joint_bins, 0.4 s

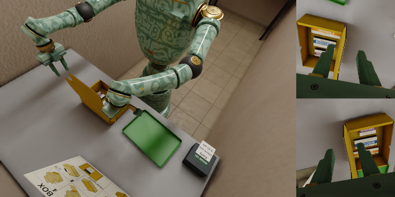R joints 77 16 -40 49 106 -130 -23, 624 -192 246, -1 24 -97, -100 -2 1, 40. L joints 89 20 -77 49 125 -107 -27, 624 159 247, -1 -24 -97, 100 1 -1, 39. Torso joints 361. Base. Camera 833 430 876, -48 -27 -84, -61 79 9

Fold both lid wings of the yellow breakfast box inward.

127 122 127 121 121 135 123 92 125 123 128 126 123 133 128 91 128 128 128 128
